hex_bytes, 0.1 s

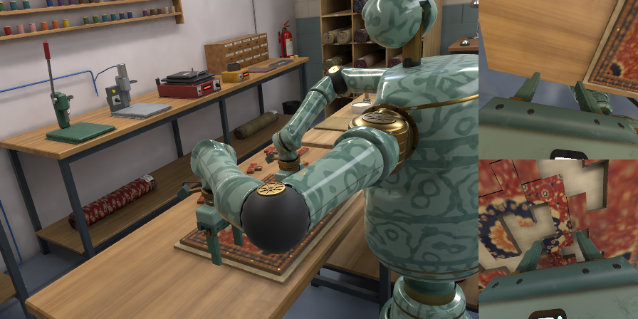R 98 620 1185, 1 100 0, 58 0 81, 69. L -84 498 764, 1 100 0, 58 0 81, 69. Base. Camera 1511, -4 36 93, 99 12 0

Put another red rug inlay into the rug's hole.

7FD8037F0800800800601800800800800800800601800800800
